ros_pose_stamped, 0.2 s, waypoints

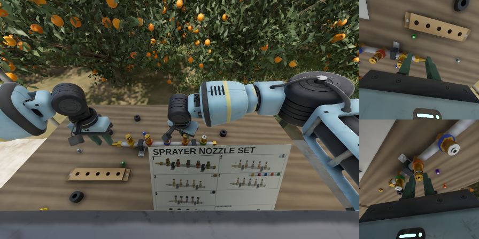R 484 -26 124, 24 -14 -96, 48 88 0, 20. L 418 298 165, 0 0 -100, 1 100 0, 34. Base. Camera 152 0 569, 69 0 -72, 0 -100 0
right_pose: {position: {x: 0.4845, y: -0.0265, z: 0.1237}, orientation: {x: 0.247, y: 0.959, z: -0.036, w: 0.134}}
right_gripper: {position: 0.0201}
left_pose: {position: {x: 0.4177, y: 0.2981, z: 0.1654}, orientation: {x: 0.004, y: 1.000, z: 0.002, w: 0.002}}
left_gripper: {position: 0.0338}
base: {forward: 0.0000, left: 0.0000, turn_left: 0.000}

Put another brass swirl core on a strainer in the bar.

right_pose: {position: {x: 0.4844, y: -0.0265, z: 0.1189}, orientation: {x: 0.246, y: 0.959, z: -0.036, w: 0.134}}
right_gripper: {position: 0.0002}
left_pose: {position: {x: 0.4178, y: 0.2980, z: 0.1654}, orientation: {x: 0.004, y: 1.000, z: 0.002, w: 0.003}}
base: {forward: 0.0000, left: 0.0001, turn_left: 0.000}
